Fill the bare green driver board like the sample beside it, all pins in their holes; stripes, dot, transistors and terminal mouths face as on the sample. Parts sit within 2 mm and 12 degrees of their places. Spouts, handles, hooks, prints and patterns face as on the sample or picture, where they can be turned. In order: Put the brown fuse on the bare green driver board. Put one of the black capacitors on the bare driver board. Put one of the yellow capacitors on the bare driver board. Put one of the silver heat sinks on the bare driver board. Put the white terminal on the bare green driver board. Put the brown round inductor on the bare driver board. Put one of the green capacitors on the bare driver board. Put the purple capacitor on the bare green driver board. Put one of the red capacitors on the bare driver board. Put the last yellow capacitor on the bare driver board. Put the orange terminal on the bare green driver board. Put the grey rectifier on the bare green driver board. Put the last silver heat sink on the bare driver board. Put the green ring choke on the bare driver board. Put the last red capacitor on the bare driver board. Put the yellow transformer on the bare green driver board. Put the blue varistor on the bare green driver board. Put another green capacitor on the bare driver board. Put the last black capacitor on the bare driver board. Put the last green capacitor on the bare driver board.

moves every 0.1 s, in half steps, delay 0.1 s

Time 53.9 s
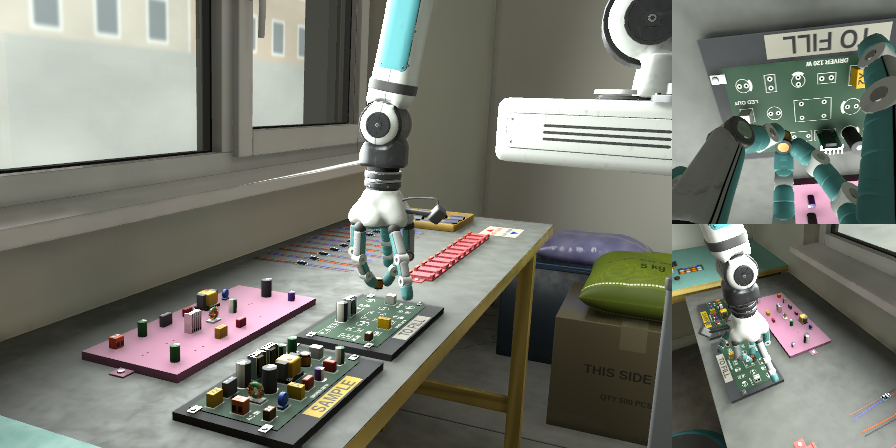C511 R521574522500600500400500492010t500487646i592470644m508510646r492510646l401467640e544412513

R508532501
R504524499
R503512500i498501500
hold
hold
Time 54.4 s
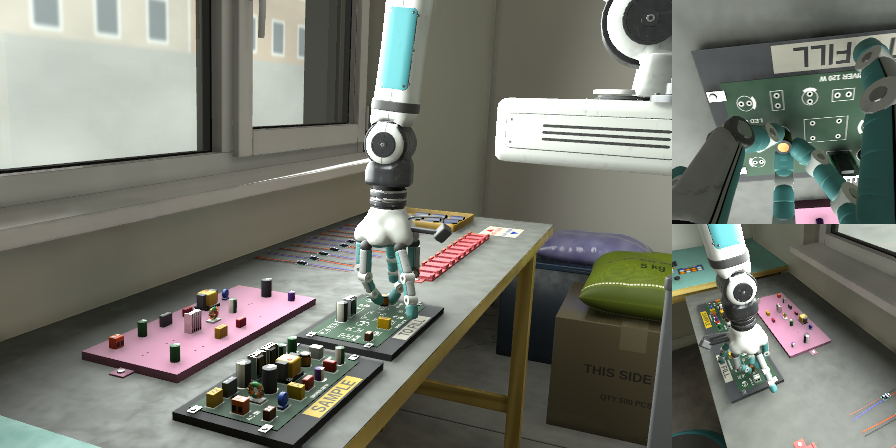C511 R521579522500600500400500492010t500487646i589471645m508510646r492510646l401467640e540417515

hold
R501498502
R501498504
hold
R504502502
R503504500
R503508500
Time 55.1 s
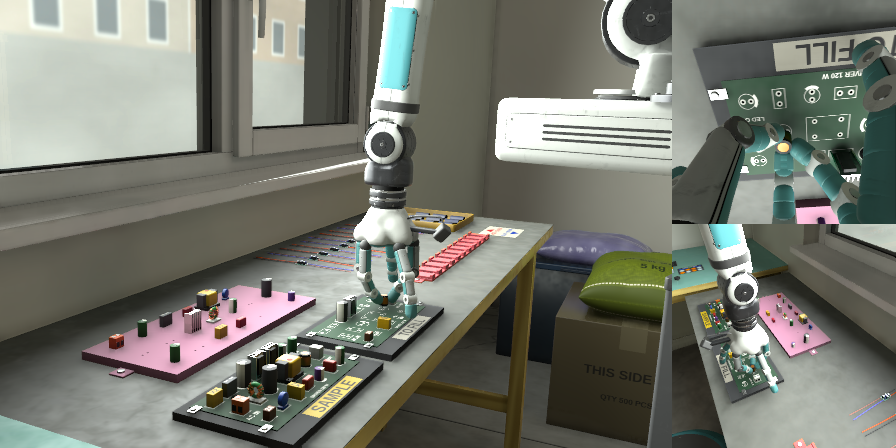C511 R521580523500600500400500492010t500487646i589471645m508510646r492510646l401467640e540417516

R503508500
hold
hold
hold
Rt500508495m496494496r504493495l500501500
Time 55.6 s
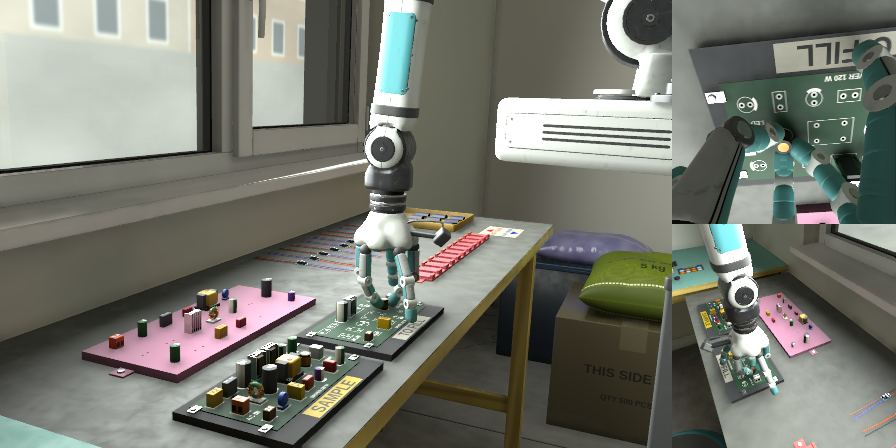C511 R521581523500600500400500492010t500487646i589471645m508510646r492510646l401468641e539418516

Rt500502499m499498499r501498499l499500500
Rt500499500m500501500r500501500
Rm500501500r500501500l499499499
Rt500499500m500501500r500501500
Rm501501500r499501500l501500500
Rt500498500i503499499m502502500r498502500l498499499
Rt500498500l499500500
Ri506498497l496499497
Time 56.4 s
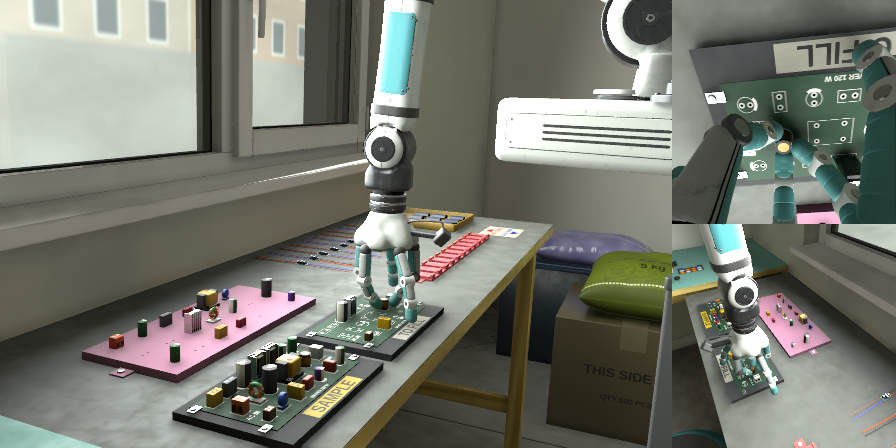C511 R521581523500600500400500492016t500484646i590471644m509513646r490513647l400467640e539418516

Ri512496493l493498495
Ri513496492m500501500l492497493
R503488500i512496492
R500478500t500499500i510497493l495498496
R497466500500502500500i508497494l495499496
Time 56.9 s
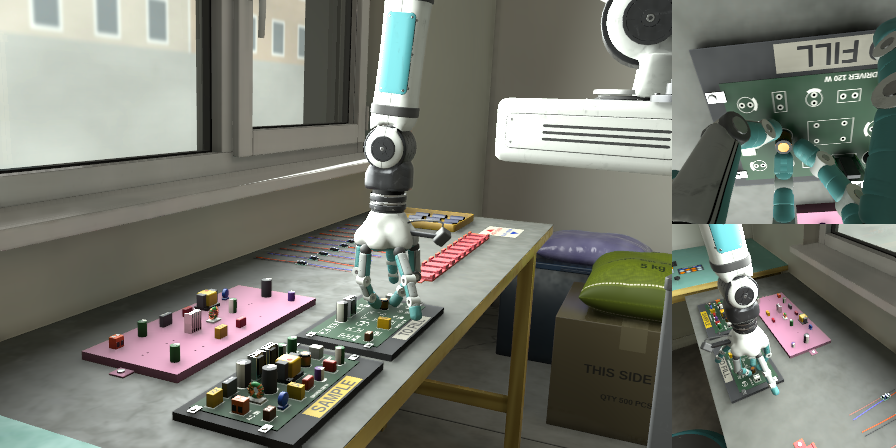C511 R521580523500600500400500492018t500483646i605466635m510514646r490514647l396466637e540417515

R490462497500504500500i505498495
R466466495500508500500l496499497
R440476490500514500500i502499498l496499497
R414486485500522500500i502499498l496499496
R397494483500526500500l496499496
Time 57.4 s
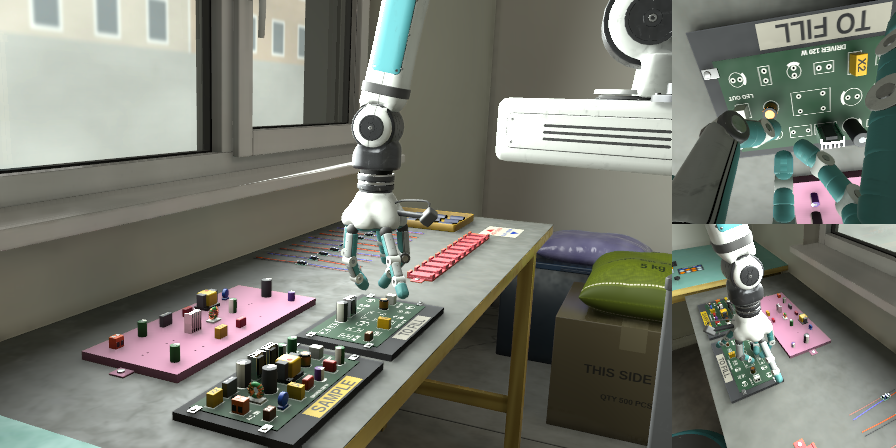C511 R512572521500600500400500500019t500482646i610464632m510514646r490514647l390464632e541413510

R388498482500528500500i502500498
R388498482500528500500
R388498482500528503500i501500499
R388498482500528503500
R391502482500528503500
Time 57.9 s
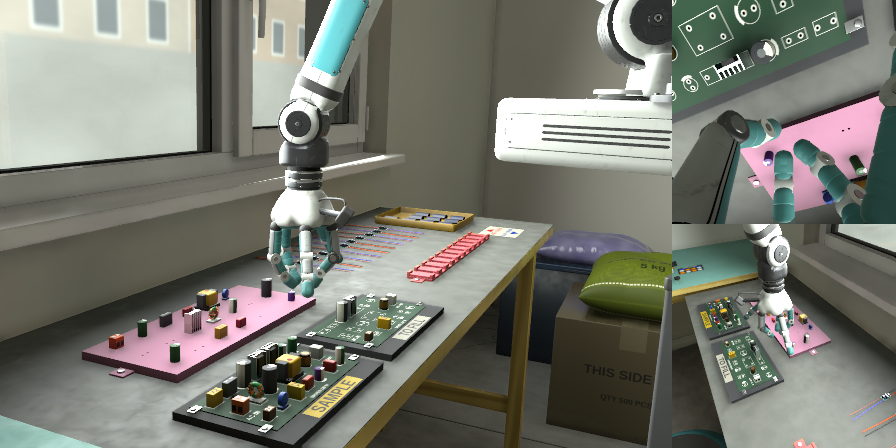C511 R482572516500600500403500526019t500482646i613464629m510514646r490514647l390465632e532423505

R399506483498524501500
R423508488500518500500
R450510490501512502500
R476508495500508503500
R492506499
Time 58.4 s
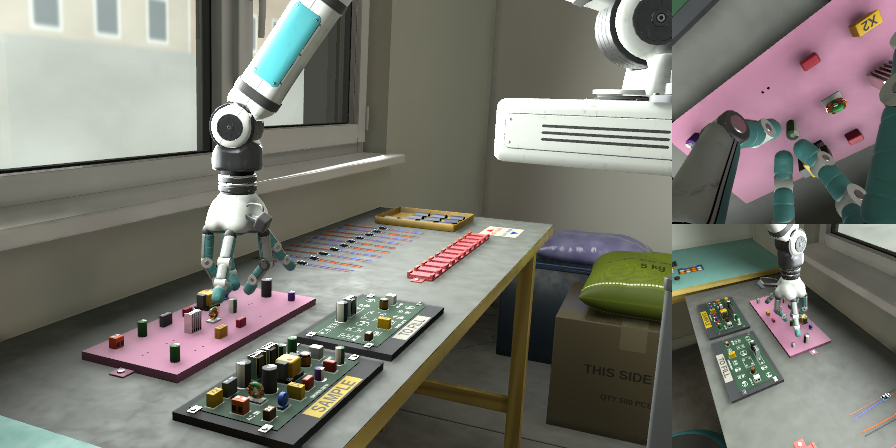C511 R460575512501600500409500542019t500482646i613464629m510514646r490514647l390465632e526434502

hold
hold
hold
R503506500
R503516500
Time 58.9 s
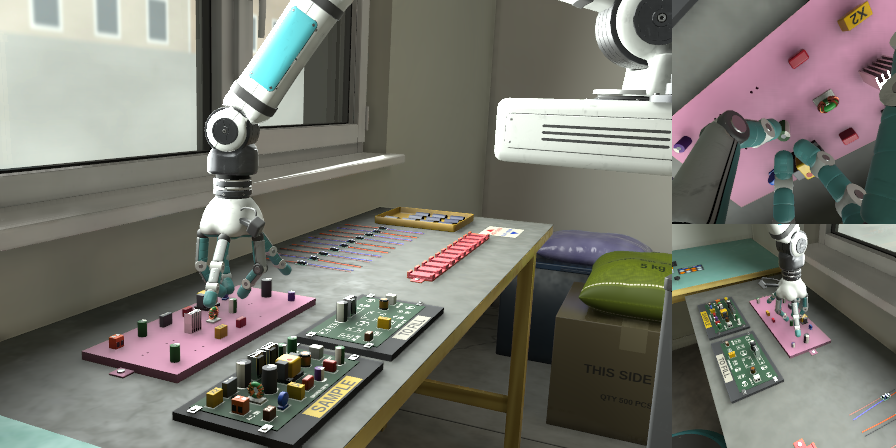C511 R460576512500600500410500543019t500482646i613464629m510514646r490514647l390465632e525435502

R503520500
R503516500
R503508500
hold
hold
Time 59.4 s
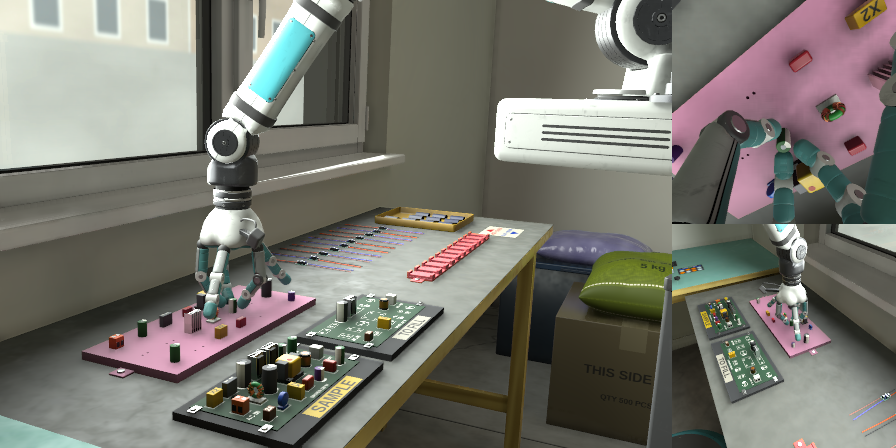C511 R460580513500600500410500543019t500482646i613464629m510514646r490514647l390465632e524438502

Rt500501500m499499500r501499500
Rt500505500m497496500r503496500
hold
Rt500505500m497496500r504496500
Rt500505500m497496500r504495500
Rt500501499m499499499r501498499
Rt500505496i498500502m497496496r504495496l498499498
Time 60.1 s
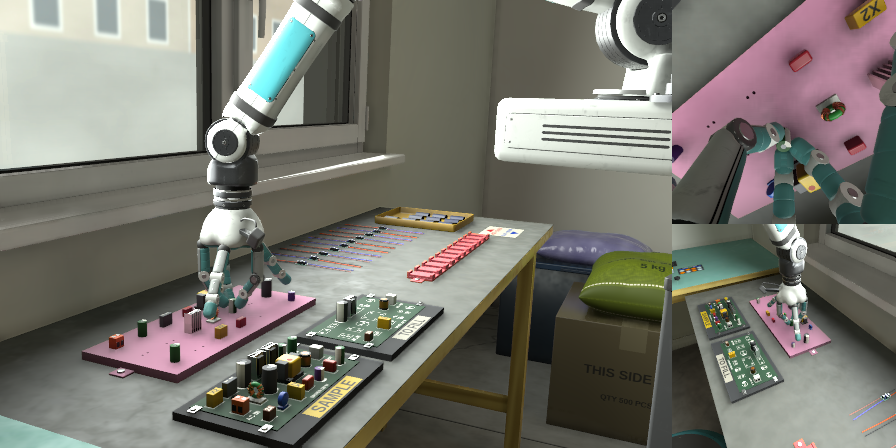C511 R460579513500600500410500543010t500487648i613464629m507510648r492510648l390465632e524438502

Rt500510493i494502505m494492494r506492493l501500501
R503496500t500513492m493491493r507490492l504501504
R503486500i494502505r507491493l506502505
R503474500i494502505m494492494l506502505
R503462500i494502505m494492495l506502504
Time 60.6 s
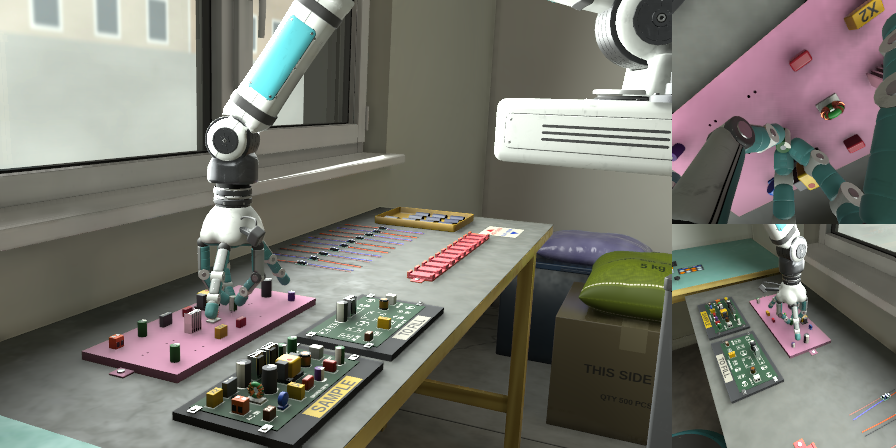C511 R460577513500600500410500543008t500488646i605466636m507509646r493509646l396466637e525436502

R506454501500498500500i494502504
R514458502500488500500i494502504l503501502
R530468507500476500500i494502504r506491494l505502503
R556482515500454500500i493502504l506502503
R580492519500434500500
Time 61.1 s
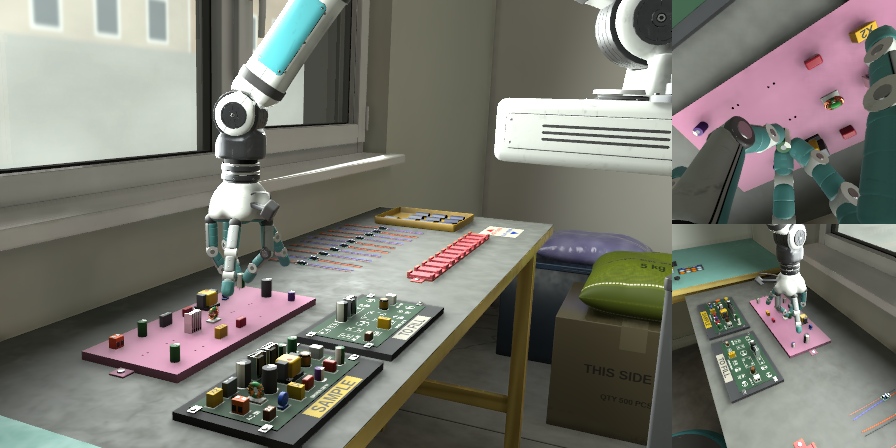C511 R466569514500600500403500525008t500488646i596469642m507509646r493509646l404469642e530427503

R598498523500420500500l504501502
R605498526500414500500i497501501l505502502
R608498526502410499500
R608498526502410499500i497501501
R607498525500410500500
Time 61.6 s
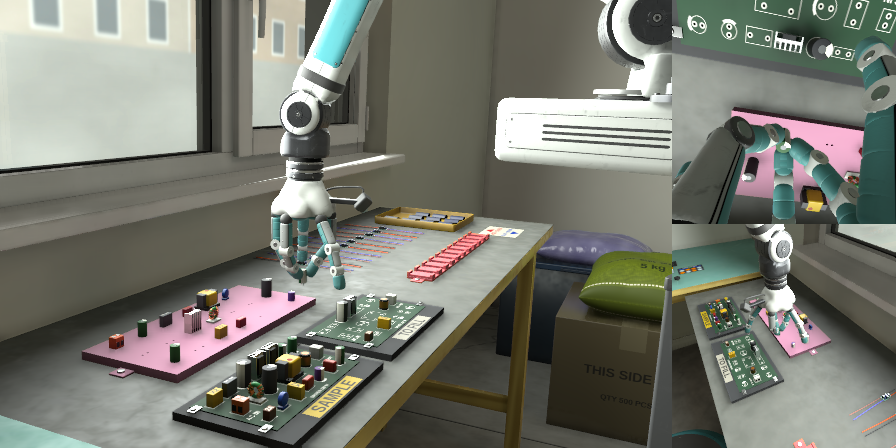C511 R493569521500600500413500450008t500488646i590471644m507509646r493509646l411471645e539416508

R602500525500414500500
R587508522502426499500
R568518516502442499500
R542528509502466499500
R520536503500484500500
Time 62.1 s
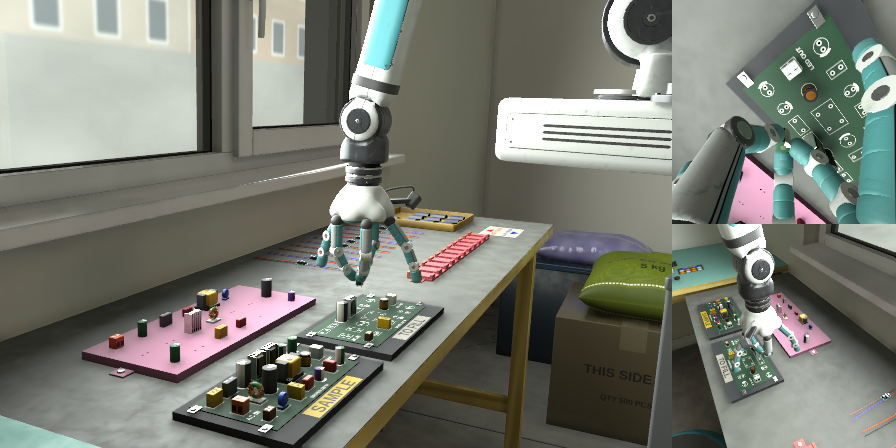C511 R513572526499600500456500410008t500488646i590471645m507509646r493509646l411471645e543413514

R507534500
R501524502
R501510502
R503502500
hold
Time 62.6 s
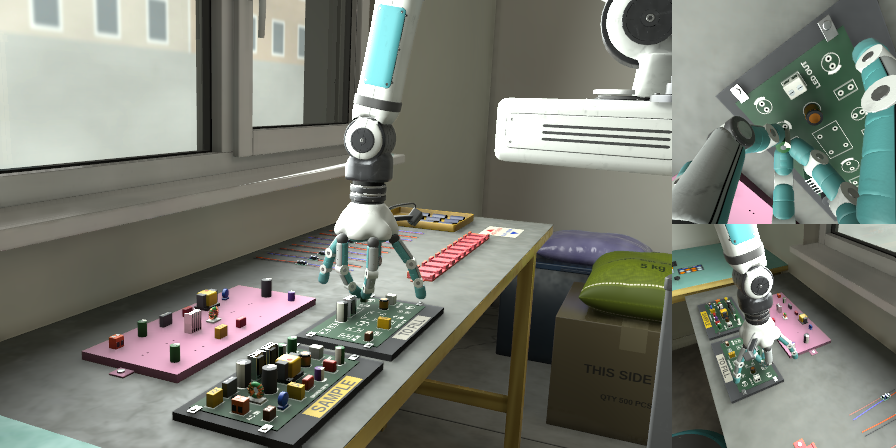C511 R513578526500600500458500409008t500488646i590471645m507509646r493509646l411471645e540417516

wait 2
R502498503
hold
R502500503
R503502500
R503506500
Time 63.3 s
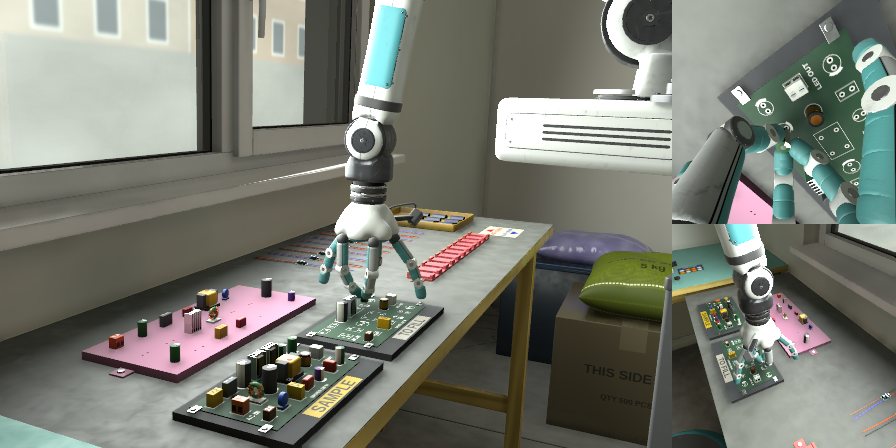C511 R513579526500600500458500409008t500488646i590471645m507509646r493509646l411471645e540418516

R503508500
R503506500
R503502500
hold
hold
Rt500508496m496494496r504494496
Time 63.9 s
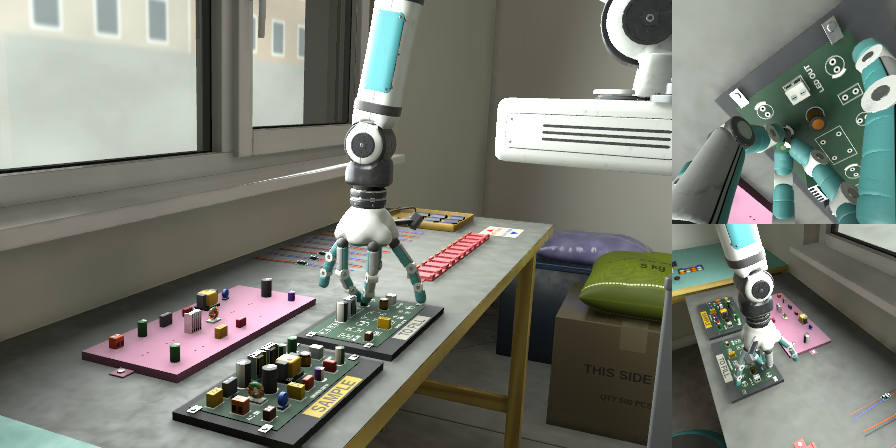C511 R513580526500600500458500409008t500488646i590471645m507509646r493509646l411471645e539419516

Rt500502499m499498499r501498499
Rt500499500m500501500r500501500
Rm500501500
Rm500501500r500501500
Rt500499500m501501500r499501500
Rt500497500i502500499m502502500r498502500l498499499
Rr498502499
Ri506498497m502502500r498502500l494498497
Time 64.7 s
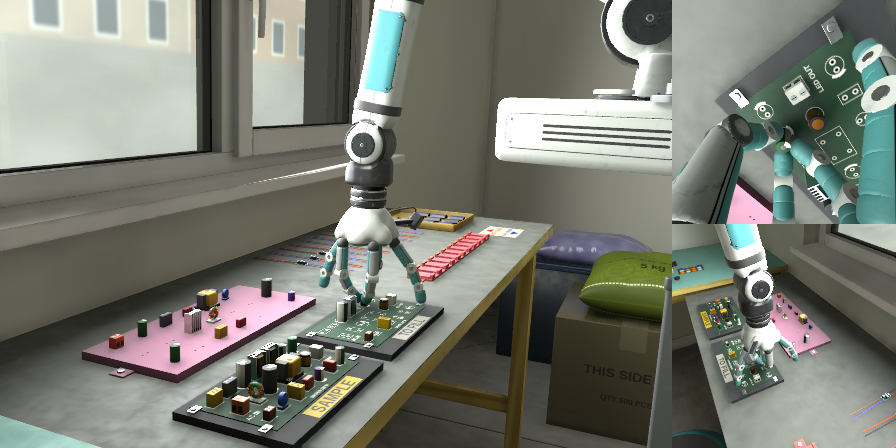C511 R513580526500600500458500409014t500484646i590471644m509512646r491512647l410471644e539419516

Ri514495492r499502500l489496494
R503496500i516495490l487496492
R503490500i514495490m500501500l485495490
R500482500i509497492m500501500l488496491
R497472500500502500500i506498495
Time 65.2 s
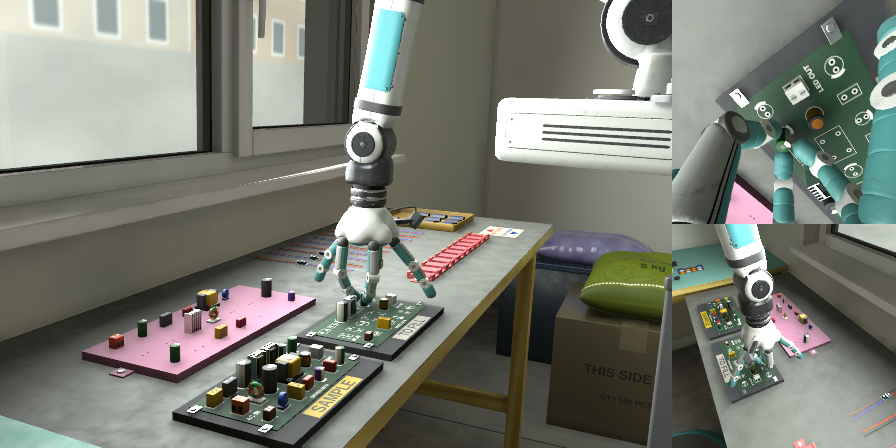C511 R514579526500600500458500409018t500483646i608465634m510513646r490514646l393466635e540418516

R486466501500508500500i504499497l496498496
R458470507500522500500
R424478512500538500500
R398494515500552500500l499500499
R388506515500556500500
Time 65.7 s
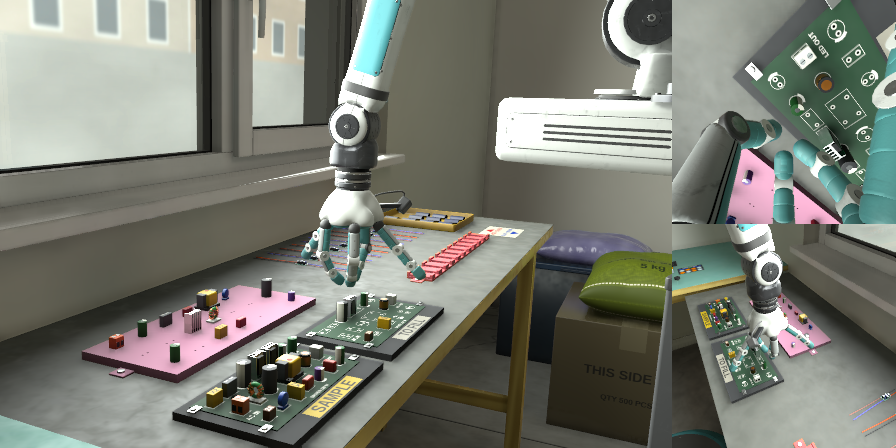C511 R502572528500600500440500420018t500483646i612464630m510514646r490514646l388463629e539418514

R404514513500548500500
R433518508498534501500
R466516505500518503500
R491510502
R500504500501502502500
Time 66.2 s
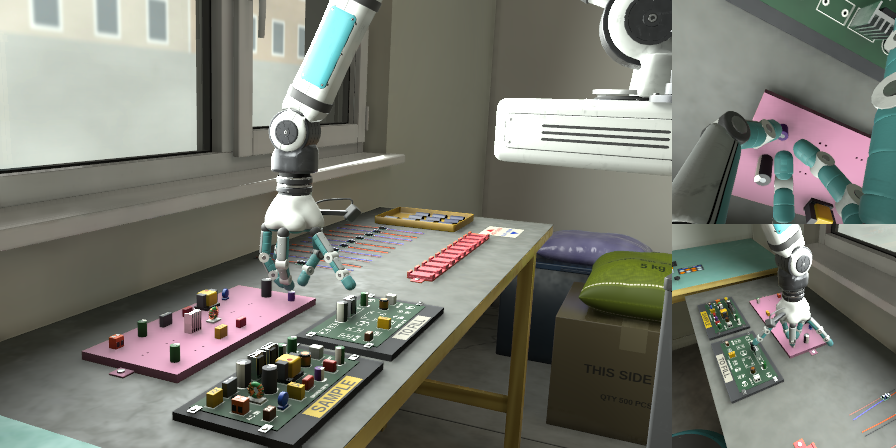C511 R482577531500600500418500443018t500483646i612464630m510514646r490514646l387463629e533427514

hold
R503498500
hold
R503500500
R503508500
R503514500
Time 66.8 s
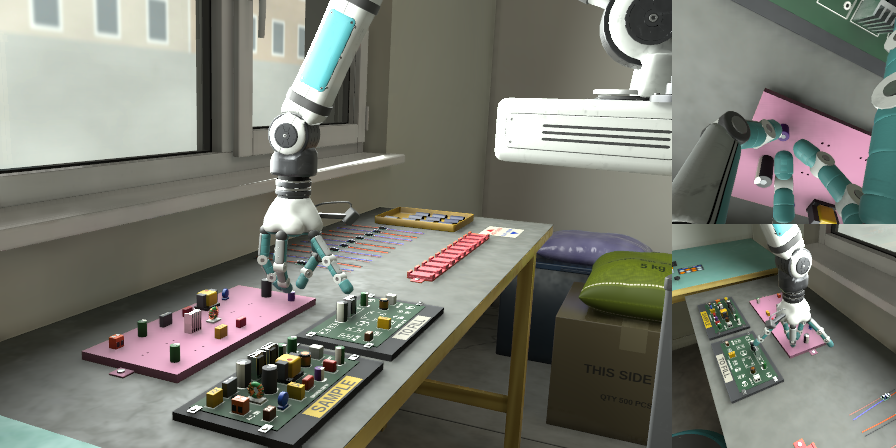C511 R482578530500600500417500443018t500483646i612464630m510514646r490514646l387463629e532427514

R503516500
R503514500i499500501
R503510500i499500501
hold
hold
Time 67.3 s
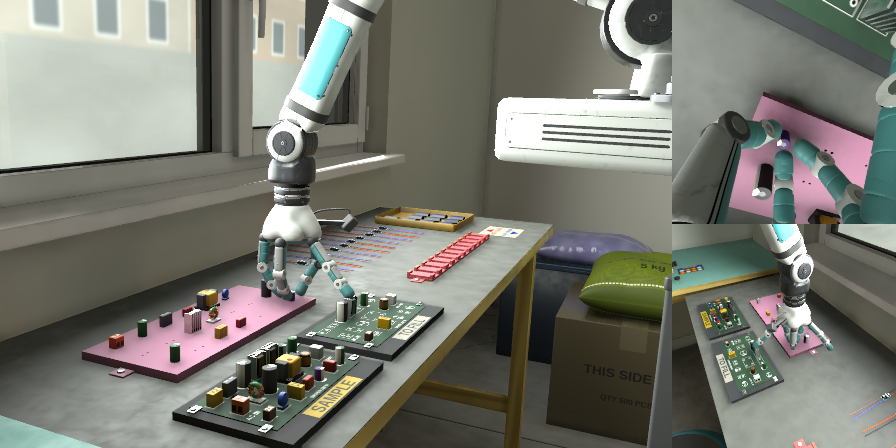C511 R482581531501600499417501444018t500483646i615462626m510514646r490514646l387463629e531430515

hold
Rt500501500m499499500r501499500
Rt500504500i497501503m498496500r503496500
hold
Rt500504500m497496500r503496500
Rt500504500m497496500r503496500
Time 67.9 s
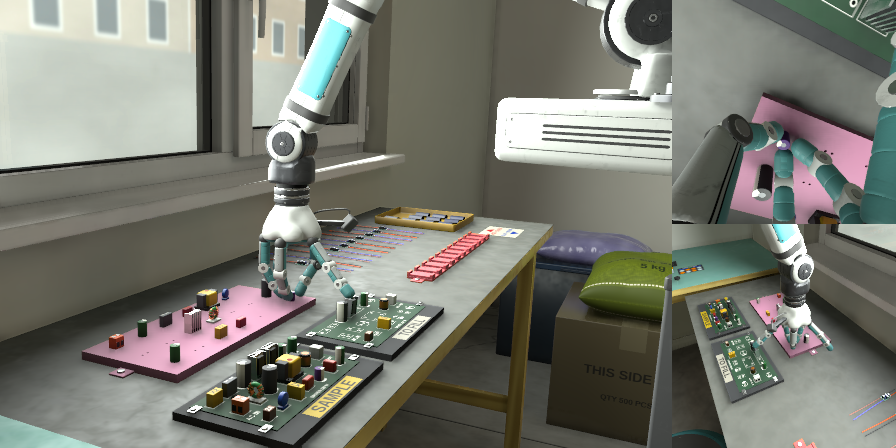C511 R482581531501600499417501444011t500486646i615462626m508511646r492511647l387463629e531430515

Rt500503500m497496500r503496500
Rt500502498m498498498r502497498
Rt500507495i496502504m496495495r504494495l503501503
Rt500512492i492503507m493492493r507491492l506502505
Rt500513493i491503508l506502505
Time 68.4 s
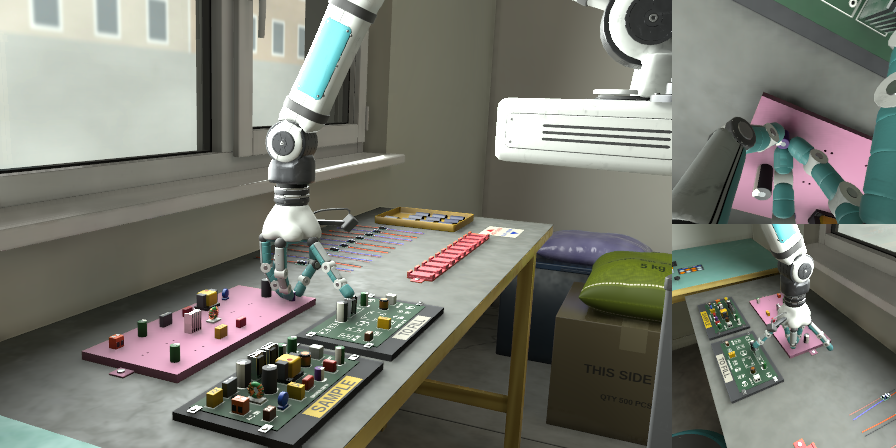C511 R482581531501600499417501444007t500488646i614463627m507509646r493509647l389464630e531430515

R504502499t500512493i490503509l506502505
R503492500i490503509m494492494l506502505
R503480500l506502504
R503466500i491503507l506502504
R504458499502502503500i493502505l506502504
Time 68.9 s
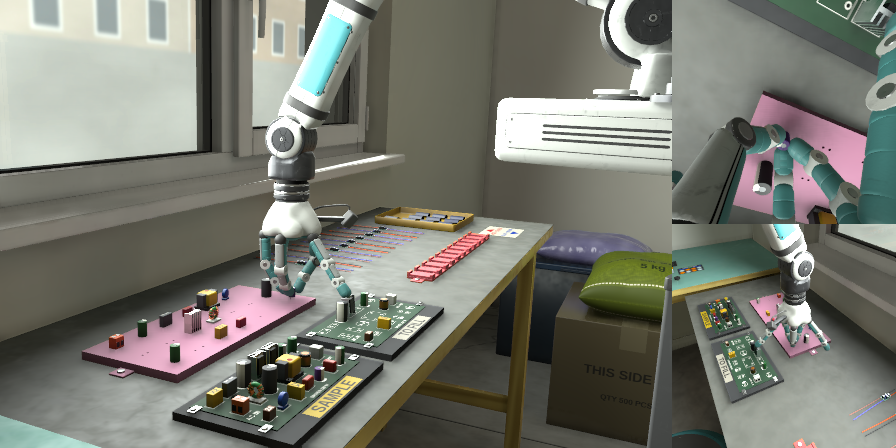C511 R483578530501600499417501444007t500489646i605466636m507509646r493509646l398467638e533427514

R512458496501510502500l507502504
R528468491501524502500i495501503l507502504
R550482480501548502500i495502503l507502504
R569494472500568500500
R583498467500580500500i496501502l504502502
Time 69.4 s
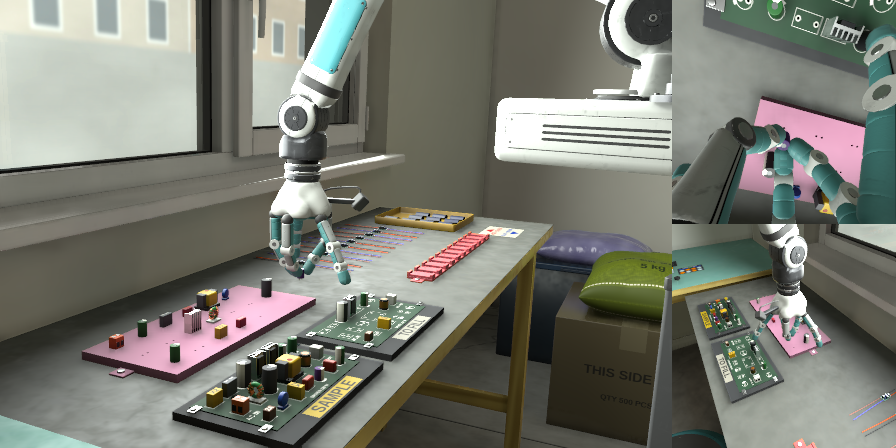C511 R490570527500600500406500467007t500489646i597469642m507509646r493509646l408470643e538418511

R586498465500586500500i496501502
R588498463500588500500
R589500465498588501500i496501502
R589498465498588501500
R585500466499584498500
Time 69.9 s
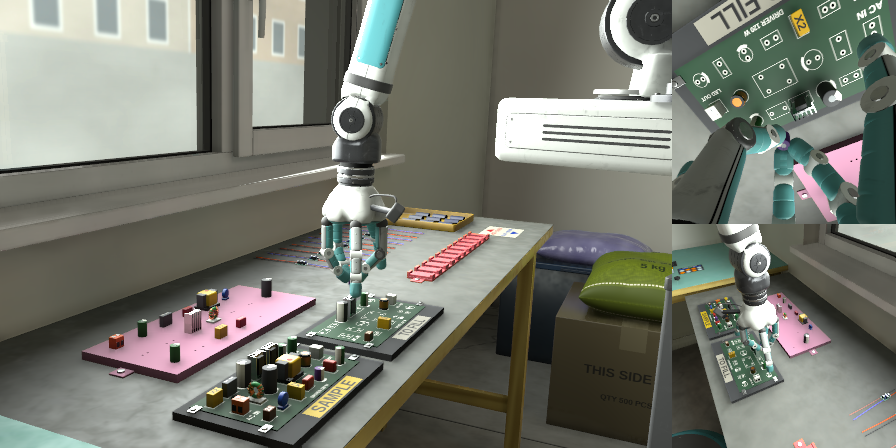C511 R513570518499600500410499543007t500489646i592470644m507509646r493509646l411471645e544410508

R571508471499570498500
R553518477500554500500
R532530489500532500500i498501500
R515534496500514500500
R506530501
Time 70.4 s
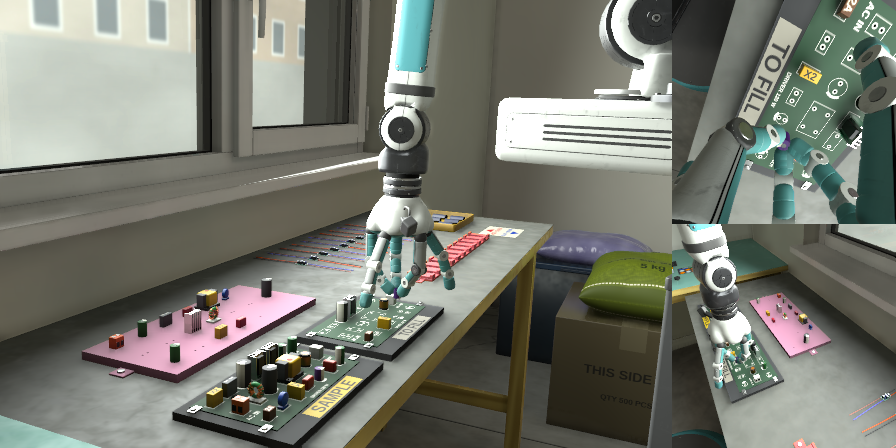C511 R526575512500600500441500581007t500489646i589471645m507509646r493509646l411471645e541413508

R503520500
R502510499
hold
hold
hold
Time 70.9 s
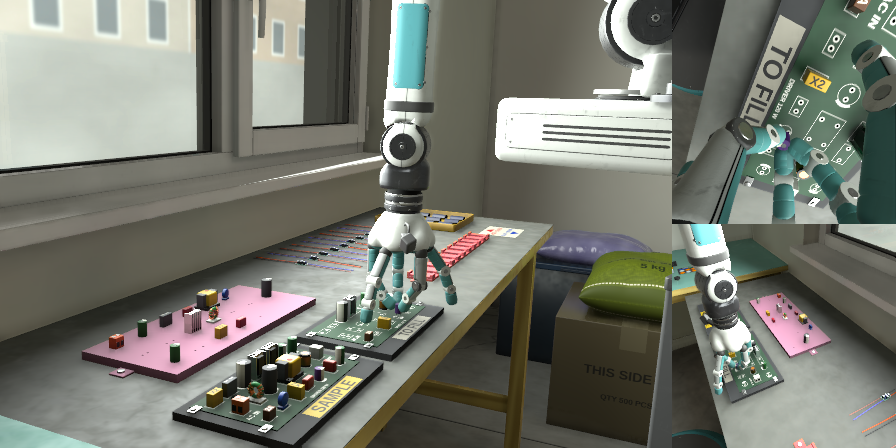C511 R527579512500600500442500581007t500489646i588471645m507509646r493509646l411471645e539415509

hold
R502498499
R500500497
hold
R502504499
R503508500
R503508500
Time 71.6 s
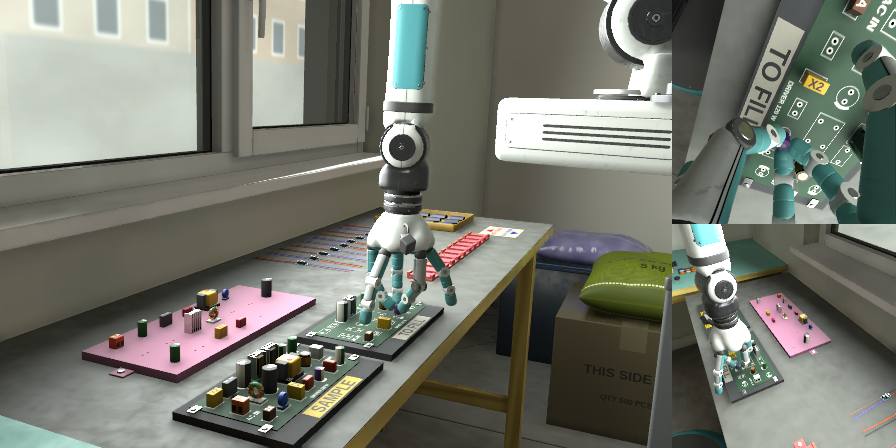C511 R526580512500600500442500581007t500489646i588471645m507509646r493509646l411471645e538417509

R503504500
hold
hold
Rt500510494m495492495r507492494
Rt500505498m498497498r503496498
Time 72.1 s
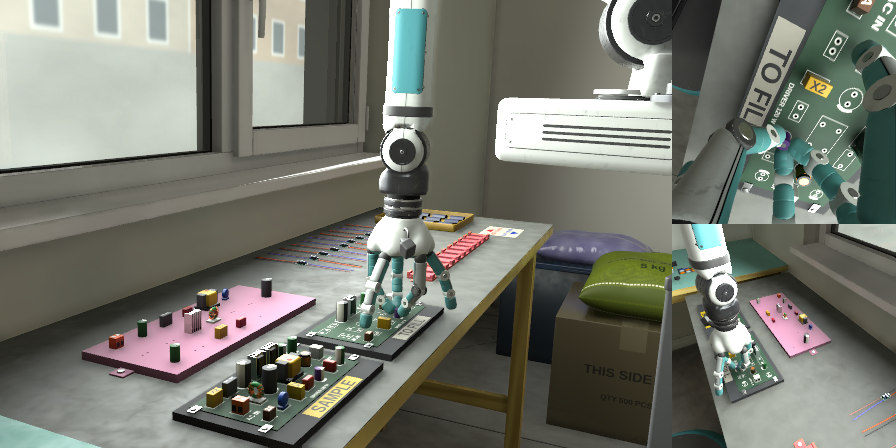C511 R526581512500600500442500581007t500489646i588471645m507509646r493509646l411471645e538417509

Rt500499500m500501500r499500500
hold
Rm500501500r500501500
Rt500499499r500501499
Rt500498500i503499499m501502500r499502500l497499499
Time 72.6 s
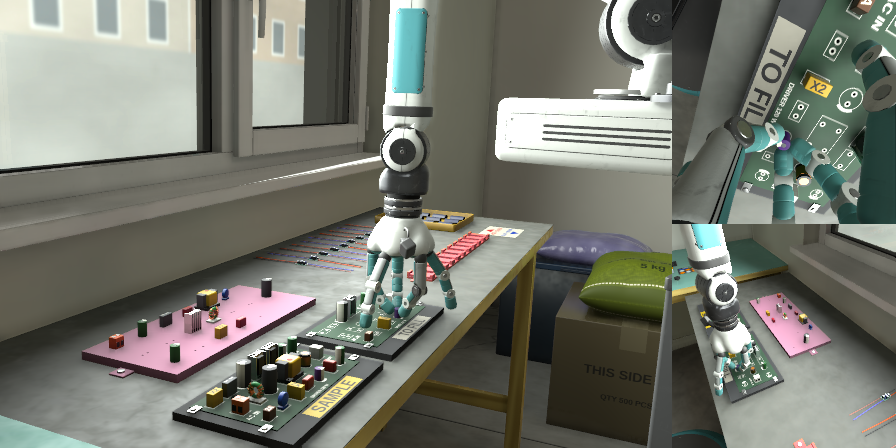C511 R526581512500600500442500581010t500487646i588471645m508511646r492511647l411471645e538417509

Rt500496500m502503500r497503500
Rt500498500r498503500
Rt500499500i510497495l491497495
Rt500499500i513496492l487496492
R501492502i513496492l485495490
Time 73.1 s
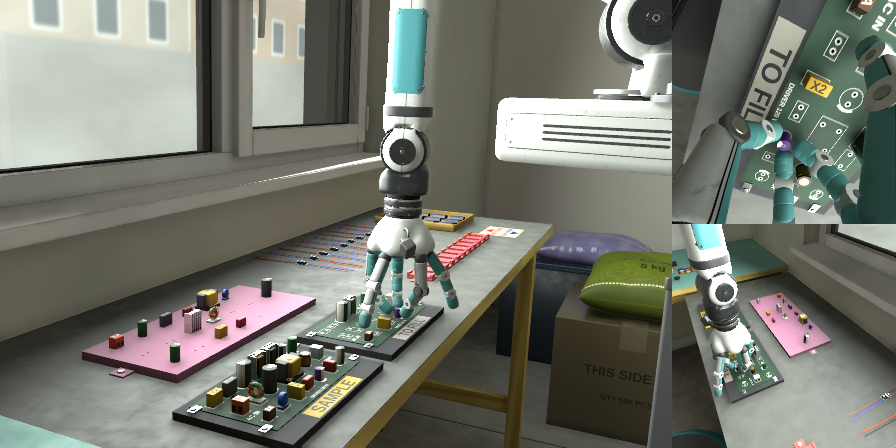C511 R526581512500600500442500581017t500484646i596469642m510513646r490514646l404469642e538417509

R501484502i512496491l489496491
R500472500i510497492l492497493
R496464498t500500501
R477464493500494500500l498499498
R452470486500488500500i502499498l497499498
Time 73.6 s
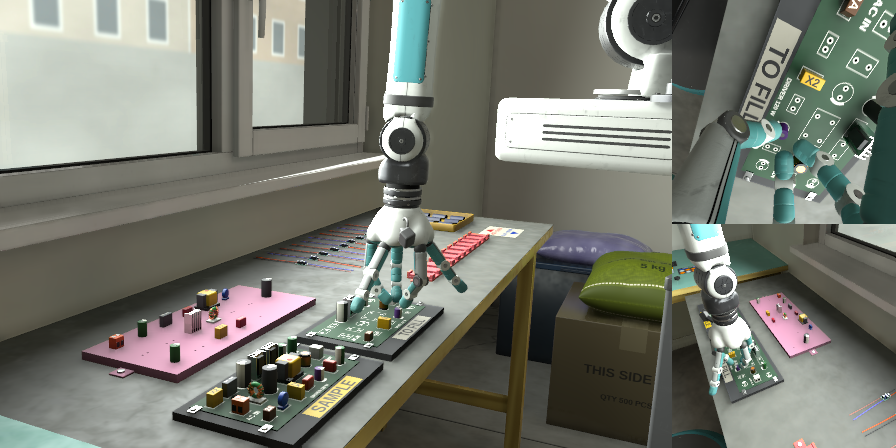C511 R525575512500600500442500581018t500483646i611464630m510514646r490514646l391465633e542411506

R423482478500482500500
R402492474500476500500l496499496
R391498472500472500500
R387498470498472501500
R389498469498474501500
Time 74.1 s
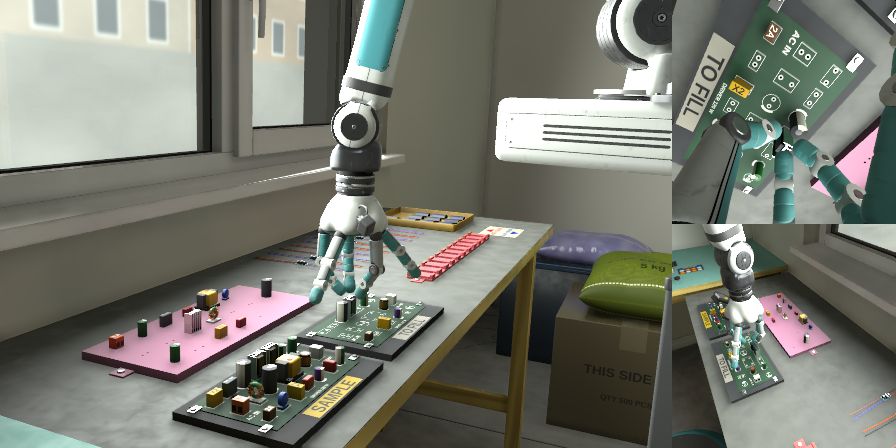C511 R501572505500600501426500568018t500483647i613463629m510514646r490514646l388464630e537415499

R389498469498474501500
R391502470500472500500
R395506471501474502500
R415514477500480503500
R438518484498484501500
